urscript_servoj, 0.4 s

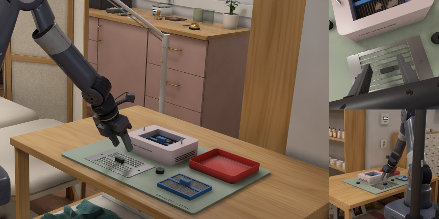R joints 21 33 106 45 19 -68, 517 -122 68, 50 5 -87, 11 -99 1, 49. Torso joints 521. Camera -476 -1352 688, 65 69 -30, 74 -67 6
servoj([0.3696, 0.5808, 1.8528, 0.7889, 0.3262, -1.1910])
rq_move(141)
set_torso([0.521])

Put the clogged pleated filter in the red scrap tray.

servoj([0.3417, 0.5775, 1.6532, 0.6741, 0.4297, -1.0139])
